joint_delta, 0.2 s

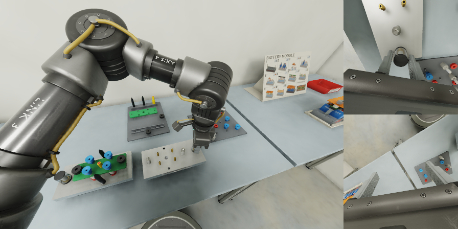R joints 3 147 12 108 -80 58 118, 340 -457 1212, 0 0 -100, 0 100 0, 110. L joints 116 -14 -100 99 -69 22 110, 387 -93 944, 0 0 -100, 100 -8 0, 36. Torso joints 651. Base. Head 1 43. Camera 133 1 1352, 73 1 -68, 2 -100 0

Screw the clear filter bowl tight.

R501500500501500500501500 L496501505501493497774500 E499500
